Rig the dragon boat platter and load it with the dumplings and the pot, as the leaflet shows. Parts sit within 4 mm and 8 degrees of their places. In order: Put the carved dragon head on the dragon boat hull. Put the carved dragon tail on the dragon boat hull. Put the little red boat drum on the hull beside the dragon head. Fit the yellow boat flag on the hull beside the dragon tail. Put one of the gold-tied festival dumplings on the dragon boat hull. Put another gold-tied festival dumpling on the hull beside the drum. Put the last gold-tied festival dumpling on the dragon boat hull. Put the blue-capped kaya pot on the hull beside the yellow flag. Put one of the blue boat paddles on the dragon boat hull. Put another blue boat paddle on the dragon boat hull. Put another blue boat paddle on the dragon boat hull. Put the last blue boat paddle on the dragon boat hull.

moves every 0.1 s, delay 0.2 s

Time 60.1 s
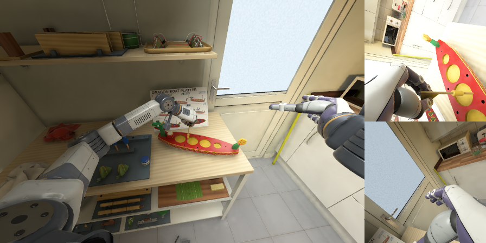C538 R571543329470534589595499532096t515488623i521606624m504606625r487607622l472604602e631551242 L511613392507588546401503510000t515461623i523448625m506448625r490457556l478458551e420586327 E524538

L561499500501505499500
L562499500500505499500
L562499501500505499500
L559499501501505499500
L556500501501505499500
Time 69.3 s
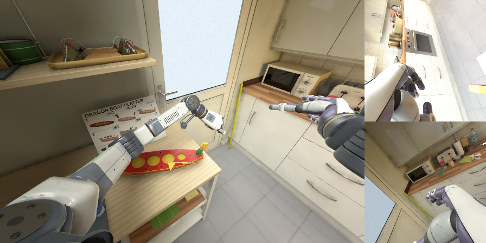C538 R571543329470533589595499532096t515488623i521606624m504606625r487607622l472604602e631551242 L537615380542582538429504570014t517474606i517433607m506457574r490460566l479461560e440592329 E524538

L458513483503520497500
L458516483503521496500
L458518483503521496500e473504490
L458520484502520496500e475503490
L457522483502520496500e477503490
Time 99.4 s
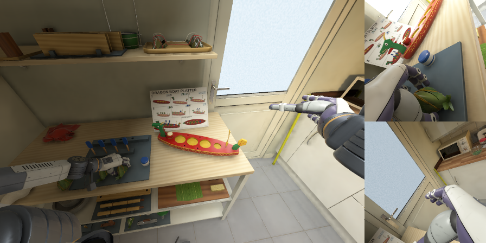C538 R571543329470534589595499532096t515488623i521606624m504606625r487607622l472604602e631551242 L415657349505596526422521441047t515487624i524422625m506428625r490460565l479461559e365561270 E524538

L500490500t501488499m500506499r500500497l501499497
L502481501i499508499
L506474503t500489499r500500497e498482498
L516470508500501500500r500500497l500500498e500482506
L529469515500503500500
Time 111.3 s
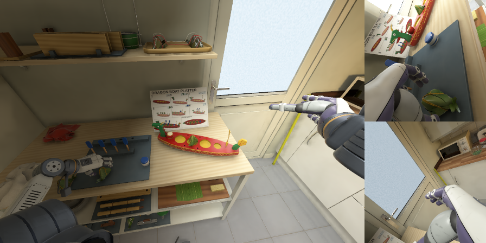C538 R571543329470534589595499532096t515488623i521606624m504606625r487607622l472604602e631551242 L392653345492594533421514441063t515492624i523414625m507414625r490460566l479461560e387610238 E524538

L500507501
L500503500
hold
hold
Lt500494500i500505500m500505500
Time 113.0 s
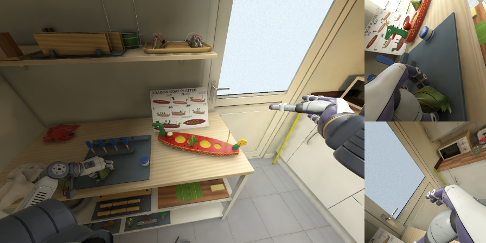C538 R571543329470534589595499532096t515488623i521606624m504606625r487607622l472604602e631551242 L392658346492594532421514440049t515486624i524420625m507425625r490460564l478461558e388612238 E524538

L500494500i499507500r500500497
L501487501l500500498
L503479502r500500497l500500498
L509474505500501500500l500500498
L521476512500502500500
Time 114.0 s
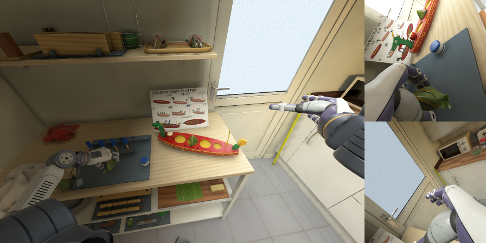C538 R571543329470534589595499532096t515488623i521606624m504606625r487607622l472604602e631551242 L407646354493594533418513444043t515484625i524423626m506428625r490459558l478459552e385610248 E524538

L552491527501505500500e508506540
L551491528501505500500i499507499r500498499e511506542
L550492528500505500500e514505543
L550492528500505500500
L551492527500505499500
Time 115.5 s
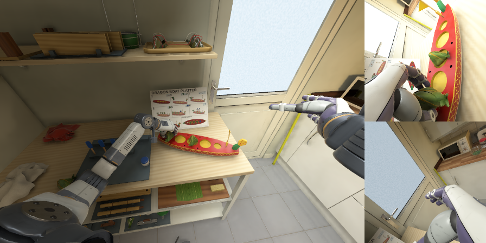C538 R571543329470534589595499532096t515488623i521606624m504606625r487607622l472604602e630551242 L481635396501594534407513467040t514482624i524425625m506429625r490457556l478458551e420613308 E524538

L521521511501502500500
L509522505
L502518502t502488499i499508499m500506499
L499510500
hold
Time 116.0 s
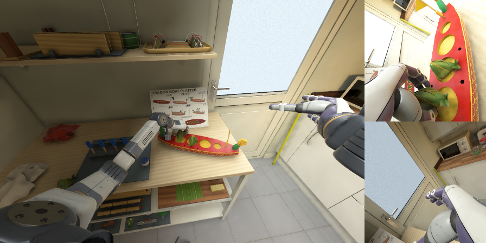C538 R571543329470534589595499532096t515488623i521606624m504606625r487607622l472604602e631551242 L493643403503594534405513471040t515482624i524425625m506429625r490457556l478458551e430613312 E524538

hold
hold
L500502499
L499504499
L499506499
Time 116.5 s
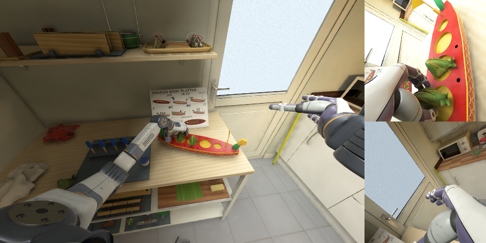C538 R571543329470534589595499532096t515488623i521606624m504606625r487607622l472604602e631551242 L493645403503594534405513471039t515481625i524426626m506430626r490457556l478458551e430613311 E524538

L500506500
L500507500t500488498
L500507500
L500507499
L500506499
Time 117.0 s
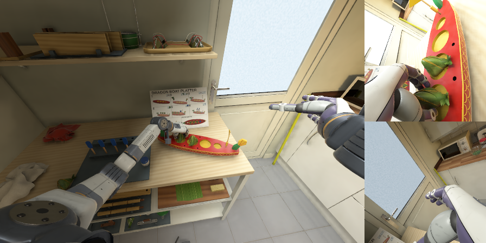C538 R571543329470534589595499532096t515488623i521606624m504606625r487607622l472604602e631551242 L493648403503594534405513471038t515481625i524426626m506430626r490457556l478458551e430614311 E524538

L500504499
hold
hold
hold
hold
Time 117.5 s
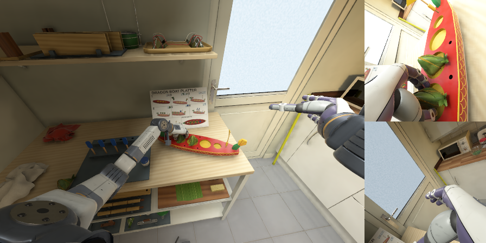C538 R571543329470534589595499532096t515488623i521606624m504606625r487607622l472604602e631551242 L493650403503594534405513471038t514481625i524426626m506430626r490457556l478458551e431614310 E524538

L501500500t501492498i499505499m500504499
L501499500t500497500i500502500m500501500
L502498500t500501500i500499500m500499500
L501497500t500503500i500496500m500497500
L501495500t500505500i500494500m500495500
L500493500t501509500i500490500m500487500r500502504l501502502
L499491500t501506500i500495500m500489500l500501503
L499488500t501503500r500502507l501502506
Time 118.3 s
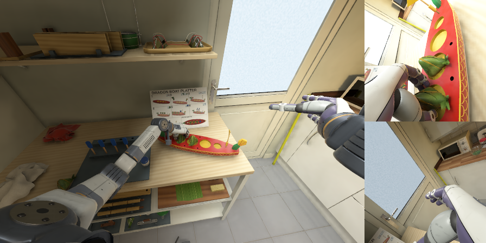C538 R571543329470534589595499532096t515488623i521606624m504606625r487607622l472604602e631551242 L494648403503594534405514471047t514485625i524421626m506426626r490457556l478458551e431614311 E524538

L498483497r500500504
L498479494r500500502l500500503
L498478493r500500502l500500502
L499479495m500501500l500500502
L500487498
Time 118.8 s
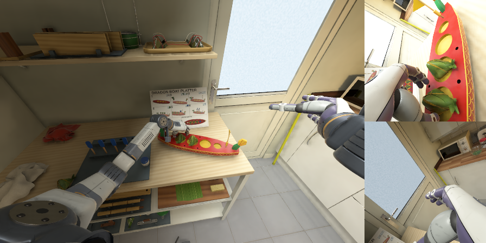C538 R571543329470534589595499532096t515488623i521606624m504606625r487607622l472604602e631551242 L493641401503594534405514471058t515490625i524417626m507416626r490459562l478460557e428613311 E524538

L500495500r500500502
hold
hold
L499493499499499500500t500503500i500497500m500496500r500501501
L496488497499498500500
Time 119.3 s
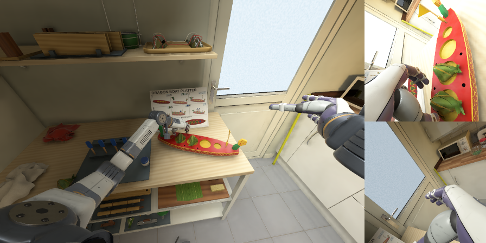C538 R571543329470534589595499532096t515488623i521606624m504606625r487607622l472604602e631551242 L493636400503594534405513471058t515490625i524417626m507417626r490459565l479460559e428612312 E524538

L490489492500494500500
L482497486500489499500
L475503480499485499500e481514475
L469504477499482499500e479516470
L467506475499481499500
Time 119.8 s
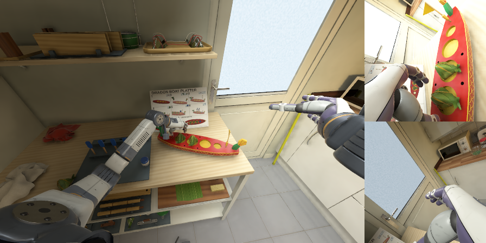C538 R571543329470534589595499532096t515488623i521606624m504606625r487607622l472604602e631551242 L486633395499594534410514459064t515492625i524414626m507413626r490460566l479460559e422615306 E524538

L465506474500480500500
L465506474499479500500
L465505473499479499500
L465505473499479499500
L465506473500479499500e492512462
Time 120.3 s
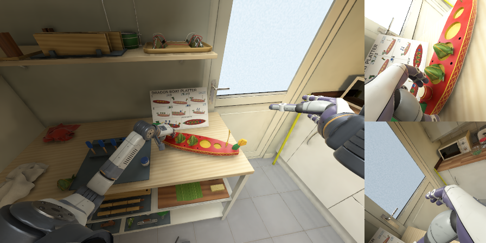C538 R571543329470534589595499532096t515488623i521606624m504606625r487607622l472604602e631551242 L468636381489595530432515428064t515493625i524414626m507413626r490460566l479460559e412621289 E524538

L465506475500479499500e496512463
L465506475499479499500e499511463
L464505476499480500500e500509465
L464505476499480500500e501508466
L464505477500480500500
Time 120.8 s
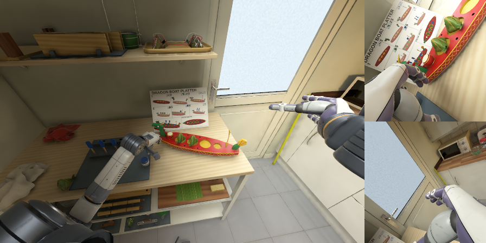C538 R571543329470533589595499532096t515488623i521606624m504606625r487607622l472604602e631552242 L452639369482595525458516411064t515493625i524414626m507413626r490460566l479460559e410627271 E524538

L464504478500479499500
L464503479500479499500
L464503480500479499500
L463503481500479500500
L463503482500480500500
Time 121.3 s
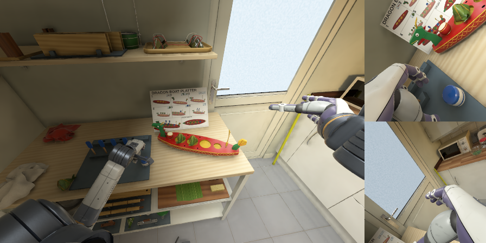C538 R571543329470534589595499532096t515488623i521606624m504606625r487607622l472604602e631552242 L434640358476595518492517402064t515493625i524414626m507413626r490460566l479460559e412630256 E524538

L463502483500480500500
L463501484500479499500
L462501485500479499500
L462501486500479499500
L462500486501479500500
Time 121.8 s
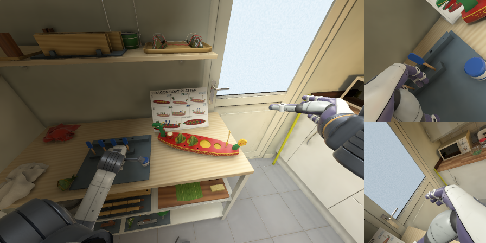C538 R571543329470534589595499532096t515488623i521606624m504606625r487607622l472604602e631552242 L413641348473596509530517406064t515493625i524414626m507413626r490460566l479460559e416632247 E524538

L462499487501480500500
L461499488501480500500e503502501
L460499490501479500500e501501505
L461499491501479500500
L460498492500479500500
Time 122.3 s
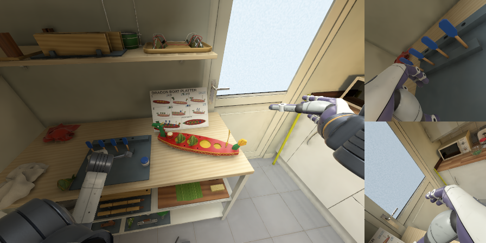C538 R571543329470534589595499532096t515488623i521606624m504606625r487607622l472604602e631552242 L394641342472596501561518423064t515493625i524414626m507413626r490460566l479460559e419633246 E524538

L460497492500479500500
L460497492501480500500
L460497492501480501500
L460497492501480501500
L460497492501479501500
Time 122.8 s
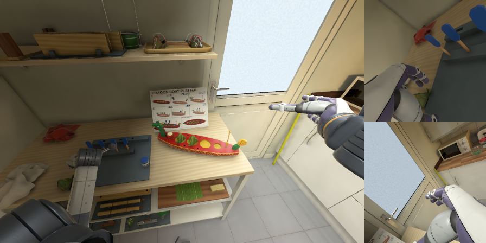C538 R571543329470534589595499532096t515488623i521606624m504606625r487607622l472604602e631552242 L376640337474596494582519446064t515493625i524414626m507413626r490460566l479460559e420633252 E524538

L460498492501479500500e492496519
L460498492501480500500e490495519
L461499493501481501500e489494518
L467505493501483501500
L472510494501486501500
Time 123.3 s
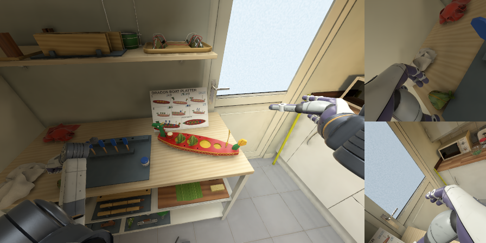C538 R571543329470534589595499532096t515488623i521606624m504606625r487607622l472604602e631552242 L357639333477596487595519477064t515493625i524414626m507413626r490460566l479460559e416631262 E524538

L482515495500492501500
L491516497500497501500
L498512498500499500500
hold
hold
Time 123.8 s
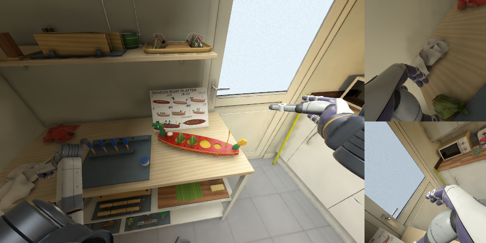C538 R571543329470534589595499532096t515488623i521606624m504606625r487607622l472604602e631552242 L349645330478596484597520491064t515493625i524414626m507413626r490460566l479460559e416631264 E524538

hold
L499506500500499500500t500496500i500504500m500505500
L498513499500497500500
L497522499500496500500t500496500i500504500
L497525498t500496500m500502499
L497524498t500499500
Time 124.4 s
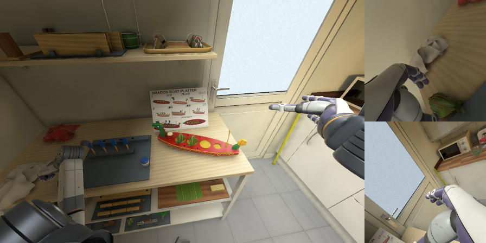C538 R571543329470534589595499532096t515488623i521606624m504606625r487607622l472604602e631552242 L348649330479596484598520494056t515489625i524418626m507418626r490460566l479460559e417631264 E524538

L497519498t500497500i500502500m500502500r500500499
L496512499t500501500i500501500m500499500r499500500
L496508499i500500499m500499500
L496504500t500501500i500499500m500499500
L496503500
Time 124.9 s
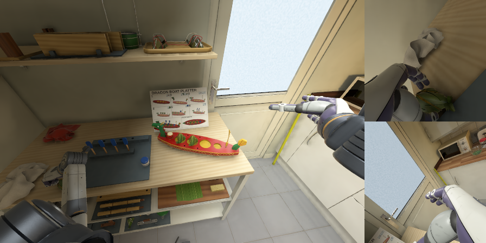C538 R571543329470534589595499532096t515488623i521606624m504606625r487607622l472604602e631552242 L346658329479596484598520495053t515487625i524420625m506419625r490460566l478460559e418632263 E524538

L498504500
L500504500
hold
Lt501502500
hold
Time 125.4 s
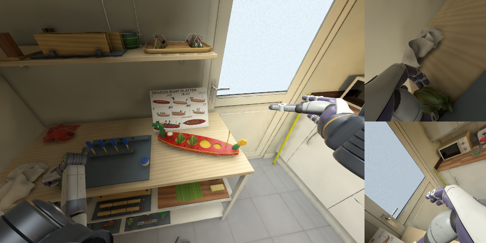C538 R571543329470534589595499532096t515488623i521606624m504606625r487607622l472604602e631552242 L346659329479596484598520495053t515486625i524418626m506418625r490460566l478460559e418632263 E524538

hold
Lt500496500i500505500m500505500
hold
Lt500495500i500500499m500505500
Lt500501500i500499500m500505500
Lm500502500
L500500500t501496499i499503500m500502499
Lt501490499i499506500m500503499r500499498l501500498
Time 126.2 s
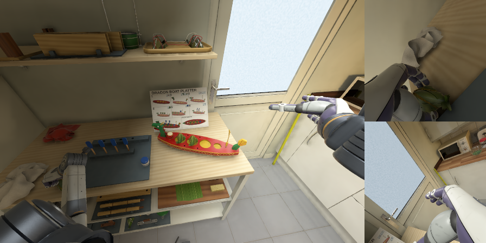C538 R571543329470534589595499532096t515488623i521606624m504606625r487607622l472604602e631552242 L346659329479596484598520495049t515486625i524419626m506424626r490460566l478460559e418632263 E524538

Lt501487498i499507499m500504498r501500497
L500496500m500505499l501500497
L500490500i500507499m500506499r500500497
L502482501500501500500r500500497l500500498e494498500
L507475502500503500500t500489499r500500497l500500498
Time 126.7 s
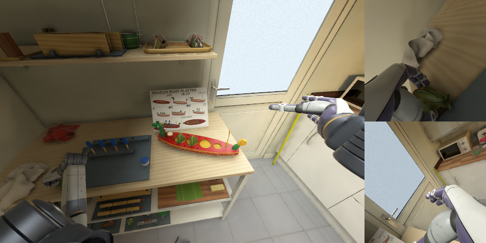C538 R571543329470534589595499532096t515488623i521606624m504606625r487607622l472604602e631552242 L346658329479596484598520495045t515483624i524421625m506425625r490460563l479460556e418632263 E524538

L517475505500507500500r500500497l500500498
L531481510500512500500
L543490513499517500500r500499497l500499498
L548493515500520500500
L549495515500521500500e509504483
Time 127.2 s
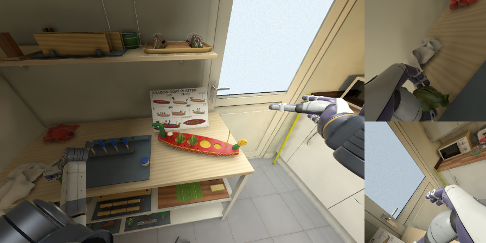C538 R571543329470534589595499532096t515488623i521606624m504606625r487607622l472604602e631551242 L356648333477596487596520480043t515481624i525422625m506426625r490460559l479460554e419633260 E524538

L549495515500520499500r499499499l500499498e507503485
L550496515500521499500t501489498i499508499m500506498r499499499e506502487
L549496515500521499500e506502489
L550496516500521500500e505502491
L549495515500520500500m500505499r500498499e503501495
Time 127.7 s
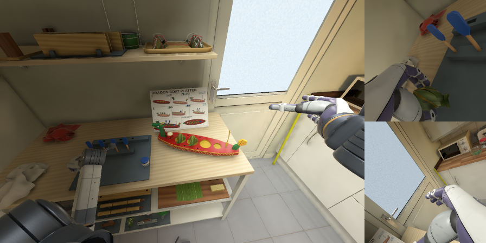C538 R571543329470534589595499532096t515488623i521606624m504606625r487607622l472604602e631551242 L383646342473596496581520445041t515481624i525423625m506427625r490459557l478459551e423634253 E524538

L549495515500520499500
L549495515500521499500
L549495515500521499500
L549496515500521499500
L548495516501520500500
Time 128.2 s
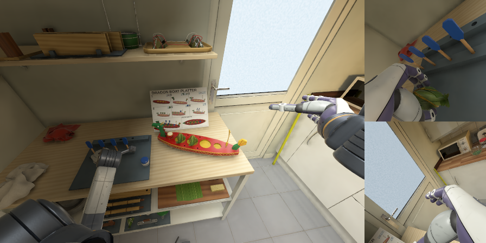C538 R571543329470534589595499532096t515488623i521606624m504606625r487607622l472604602e631551242 L407643350474596505557520420040t515480624i524423625m506427625r490457556l478458551e425635252 E524538

L548496516500520500500e497499508
L548495515500521499500
L549495515500521499500
L549495515500521499500
L549495515500521500500
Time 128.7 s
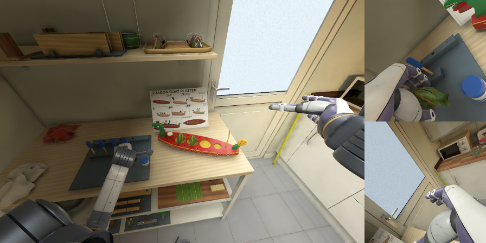C538 R571543329470534589595499532096t515488623i521606624m504606625r487607622l472604602e631552242 L429642358477596513529520406039t515480624i524424625m506428625r490457556l478458551e424634256 E524538

L548495516500521500500
L547495516500520499500
L548495516500521499500
L549495516500521499500
L548495515500521500500
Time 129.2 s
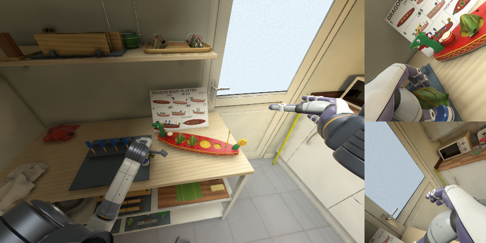C538 R571543329470534589595499532096t515488623i521606624m504606625r487607622l472604602e631552242 L453639366483596520495520402039t515480624i524424625m506428625r490457556l478458551e426634267 E524538

L548495515500521499500
L548495515501521499500t500489498i499507499m500505499
L548495516500520499500
L548495516500520500500
L548495516500521500500
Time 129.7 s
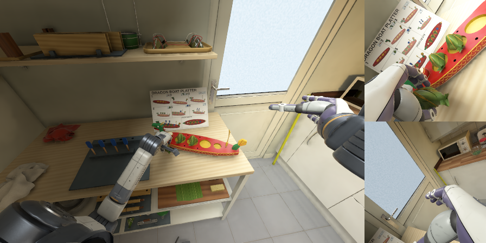C538 R571543329470534589595499532096t515488623i521606624m504606625r487607622l472604602e631552242 L477637374491596525461520410038t515480624i524424625m506428625r490457556l478458551e429631280 E524538

L548495516500521499500
L548495516500521499500
L548495516500520499500
L549495516500521499500
L548495516500521499500
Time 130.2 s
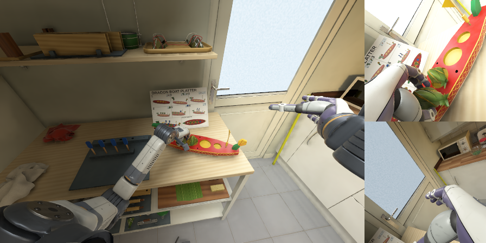C538 R571543329470534589595499532096t515488623i521606624m504606625r487607622l472604602e631552242 L501635383500597526432519429038t514480624i524425625m506428625r490457556l478458551e436626296 E524538

L548496516500521499500
L548499516500520499500
L546504515500519499500
L539512513500516499500
L529520510500512499500
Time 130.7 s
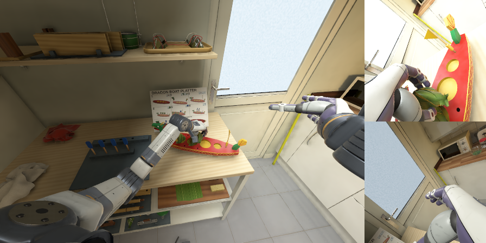C538 R571543329470534589595499532096t515488623i521606624m504606625r487607622l472604602e631552242 L524634391509597524412519456038t514479624i524425625m506428625r490457556l478458551e448616311 E524538

L516524505501507500500
L507522502
L501516500500501500500
hold
L500502499
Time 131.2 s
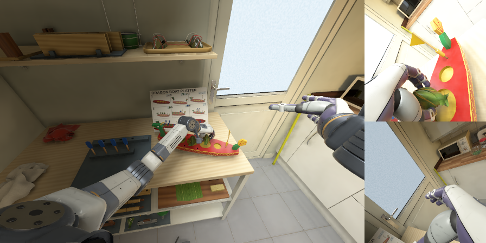C538 R571543329470534589595499532096t515488623i521606624m504606625r487607622l472604602e631552242 L533644394512597523408519467038t514479624i524425625m506428625r490457556l478458551e455613313 E524538

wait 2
L500502500
L500505500
L500507500
L500507501
L500506501
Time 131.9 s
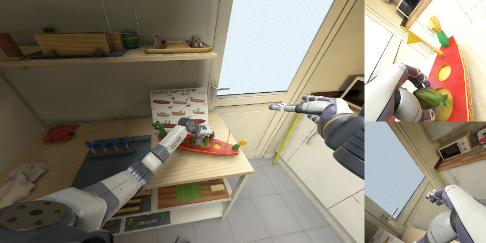C538 R571543329470534589595499532096t515488623i521606624m504606625r487607622l472604602e631552242 L533646394512597523408520467038t514479624i524425625m506428625r490457556l478458551e455614313 E524538

L500506500
L500506499
L500507499
L500504500
hold
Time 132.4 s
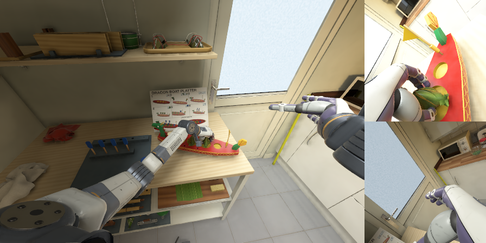C538 R571543329470534589595499532096t515488623i521606624m504606625r487607622l472604602e631552242 L533649394512597523408519467038t514479624i524425625m506428625r490457556l478458551e455614312 E524538

hold
Lt501492499i499505500m500503500
L500499501t500497500i500502500m500501500
L501498501t500501500i500499500m500499500
Lt500503500i500497500m500497500
L501496500t500505500i500494500m500495500
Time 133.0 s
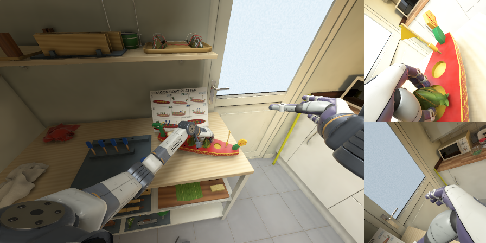C538 R571543329470534589595499532096t515488623i521606624m504606625r487607622l472604602e631552242 L533649394512597523408520467039t514480624i524424625m506428625r490457556l478458551e455614313 E524538

L500494500t500509500i500493500m500490500r500502503l500501504
L500490500t501507500i500495500r500503504l500501503
L499488499t501504500r500502507l501502506
L498482497i499500500r500500504l500501503
L496479495r500500503l500500503
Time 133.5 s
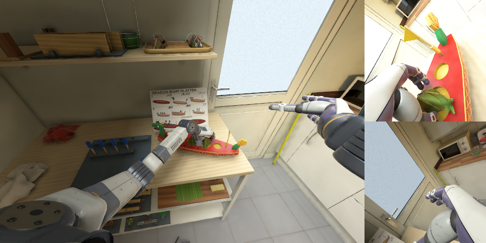C538 R571543329470534589595499532096t515488623i521606624m504606625r487607622l472604602e631552242 L533646394512597523408520467056t515489624i524417625m506418625r490459559l478460554e455614313 E524538

L497477495r500500502l500500502
L498480497r500501503
L499487499r500500502
L499495500500500500500r500500502l501500501
L500500500
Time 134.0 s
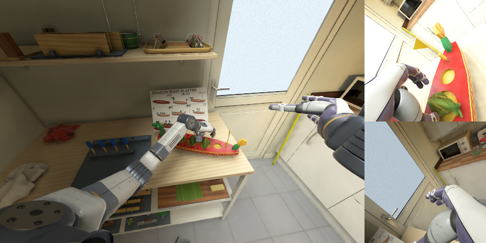C538 R571543329470533589595499532096t515488623i521606624m504606625r487607622l472604602e631552242 L532637392512597523408520467057t515489624i523417625m506417625r490460565l478461558e453613314 E524538

hold
Ll500500501
L500497499
L499490499500499500500
L493488498499497500500
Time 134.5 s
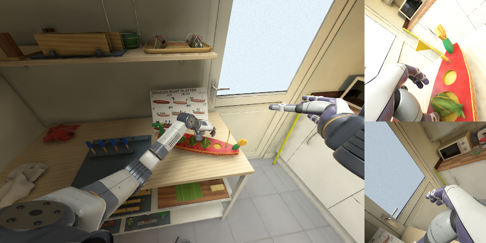C538 R571543329470534589595499532096t515488623i521606624m504606625r487607622l472604602e631552242 L532635392512597523408520467057t515489624i523417625m506417625r490460566l479461560e453613314 E524538

L485492496497493500500
L476499493496488500500
L470501491495485499500
L466502490494483499500
L464502489493482498500
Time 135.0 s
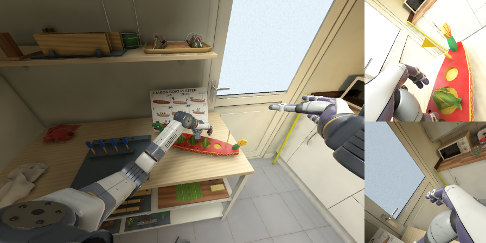C538 R571543329470534589595499532096t515488623i521606624m504606625r487607622l472604602e631552242 L522633389510598519415518451057t515489624i523417625m506417625r490460566l478461560e447616311 E524538

L462503489493481498500e483515480
L462503489494481498500
L462503488494481498500
L462503488494481498500
L462503489494482497500
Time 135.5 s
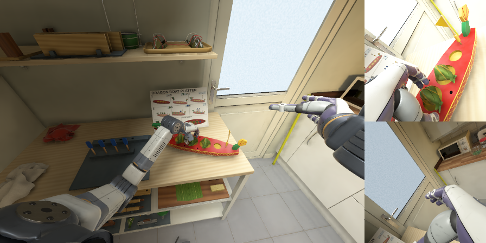C538 R571543329470534589595499532096t515488623i521606624m504606625r487607622l472604602e631552242 L505634383509599513434515427057t515489624i523417625m506417625r490460566l478461560e438623301 E524538

L462503489494482497500
L462503489494482496500
L462503488495481496500
L461503488495481496500
L462502488496481496500
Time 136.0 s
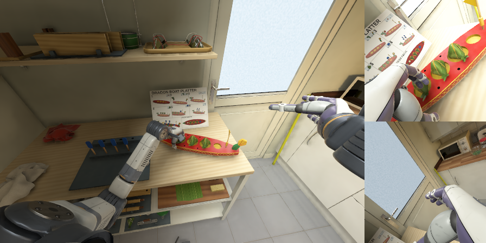C538 R571543329470534589595499532096t515488623i521606624m504606625r487607622l472604602e631552242 L484636376513599506464510407057t515489624i523417625m506417625r490460566l478461560e431628290 E524538

L461503488496481495500
L462503488496481495500
L461503488496481495500
L461503487497481494500
L462503487497482494500
